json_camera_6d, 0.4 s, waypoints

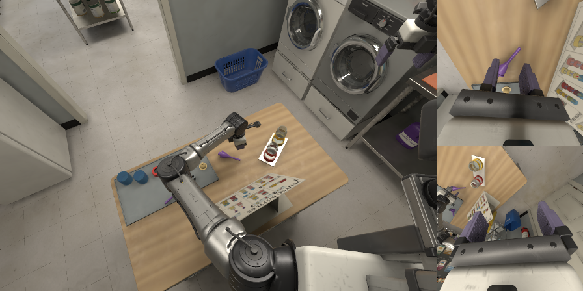R 534 -253 598, 4 49 87, 99 9 -9, 94. L 100 -12 995, 15 46 88, 22 85 -48, 39. Base. Camera 1002, -4 -49 -87
{"right": {"position": [0.534, -0.253, 0.598], "rotation": [0.125, -0.867, 0.482, 0.991, 0.091, -0.094], "gripper": 0.094}, "left": {"position": [0.100, -0.012, 0.995], "rotation": [0.963, -0.267, -0.027, 0.222, 0.847, -0.483], "gripper": 0.039}, "base": [0.000, 0.000, 0.000]}

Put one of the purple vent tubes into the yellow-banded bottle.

{"right": {"position": [0.534, -0.253, 0.599], "rotation": [0.125, -0.867, 0.482, 0.991, 0.090, -0.095], "gripper": 0.094}, "left": {"position": [-0.014, 0.007, 1.045], "rotation": [0.936, 0.116, -0.332, -0.268, 0.846, -0.461], "gripper": 0.039}, "base": [0.000, 0.000, 0.000]}
